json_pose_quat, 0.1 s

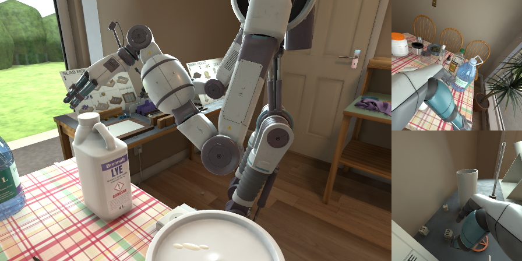R 744 -608 815, 56 -22 -80, -36 -93 1, 25, tips 21 26 153, 22 90 155, 8 54 93. L 576 302 1080, 74 -13 -67, -1 -98 18, 119, tips 21 14 152, 30 -130 154, 6 -130 154. Base. Camera 43 1050 1304, 19 -90 -40, -98 -21 1
{"right": {"position": [0.744, -0.608, 0.815], "rotation": [0.061, 0.932, -0.172, 0.313], "gripper": 0.025, "thumb": [0.021, 0.026, 0.153], "index": [0.022, 0.090, 0.155], "middle": [0.008, 0.054, 0.093]}, "left": {"position": [0.576, 0.302, 1.080], "rotation": [0.083, 0.912, 0.030, 0.401], "gripper": 0.119, "thumb": [0.021, 0.014, 0.152], "index": [0.030, -0.130, 0.154], "middle": [0.006, -0.130, 0.154]}, "base": [0.000, 0.000, 0.000]}

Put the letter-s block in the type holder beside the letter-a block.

{"right": {"position": [0.747, -0.609, 0.811], "rotation": [0.063, 0.931, -0.176, 0.313], "index": [0.022, 0.089, 0.155]}, "left": {"thumb": [0.021, 0.013, 0.152]}}
